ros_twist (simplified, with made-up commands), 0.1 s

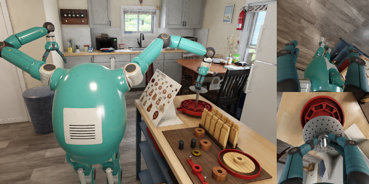R 210 -687 200, 7 13 -99, -84 55 1, 24, tips 0 -20 145, 12 20 146, -12 22 147. L 323 323 338, 0 0 -100, 64 -77 0, 126, tips 0 75 145, 12 -74 147, -12 -74 147. Base. Camera -942 -246 605, 93 -2 -36, -2 -100 1

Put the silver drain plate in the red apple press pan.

right_twist: {linear: {x: -0.002, y: -0.002, z: -0.102}, angular: {x: 0.54, y: -0.34, z: 0.02}}
right_gripper: {position: 0.010}
right_thumb: {thumb_x: 0.000, thumb_y: 0.000, thumb_z: 0.000}
right_index: {index_x: 0.000, index_y: 0.000, index_z: 0.000}
right_middle: {middle_x: 0.000, middle_y: 0.000, middle_z: 0.000}
left_twist: {linear: {x: 0.000, y: 0.000, z: 0.000}, angular: {x: 0.00, y: 0.00, z: 0.00}}
left_gripper: {position: 0.126}
left_thumb: {thumb_x: 0.000, thumb_y: 0.000, thumb_z: 0.000}
left_index: {index_x: 0.000, index_y: 0.000, index_z: 0.000}
left_middle: {middle_x: 0.000, middle_y: 0.000, middle_z: 0.000}
cmd_vel: {linear: {x: 0.000, y: 0.000}, angular: {z: 0.00}}
